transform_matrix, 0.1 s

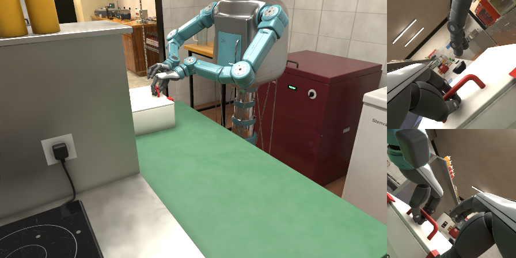R 517 -93 162, 64 42 -64, 54 35 77, 83, tips 15 -2 124, 22 96 126, 4 96 126. L 559 -1 132, 51 -4 -86, -86 8 -51, 0, tips 15 -50 120, 22 -56 126, 4 -51 123. Base. Camera 1095 1280 601, -45 -78 -44, -86 51 -3
right matrix: -0.545 0.540 0.641 0.517 0.838 0.350 0.418 -0.093 0.002 0.765 -0.644 0.162; gripper: 0.083; thumb: 0.015 -0.002 0.124; index: 0.022 0.096 0.126; middle: 0.004 0.096 0.126
left matrix: -0.087 -0.855 0.510 0.559 -0.996 0.076 -0.042 -0.001 -0.003 -0.512 -0.859 0.132; gripper: 0.000; thumb: 0.015 -0.050 0.120; index: 0.022 -0.056 0.126; middle: 0.004 -0.051 0.123
base: 0.000 0.000 0.000

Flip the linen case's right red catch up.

right matrix: -0.545 0.541 0.640 0.519 0.838 0.350 0.418 -0.093 0.002 0.765 -0.644 0.161; middle: 0.004 0.096 0.125
left matrix: -0.090 -0.864 0.496 0.556 -0.996 0.081 -0.039 0.000 -0.006 -0.498 -0.867 0.119; thumb: 0.017 -0.059 0.116; index: 0.020 -0.040 0.119; middle: 0.004 -0.048 0.122
